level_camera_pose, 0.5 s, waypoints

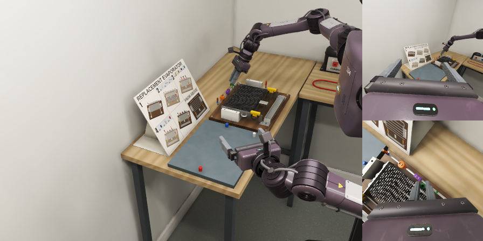R 223 923 1722, -44 89 -11, -23 0 97, 15. L 144 641 857, -29 7 95, 96 2 29, 110. Base. Camera 1045, -3 56 83, 100 5 0
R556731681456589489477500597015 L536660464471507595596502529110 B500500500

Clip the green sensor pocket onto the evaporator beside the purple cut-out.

R558736691457589487471500596000
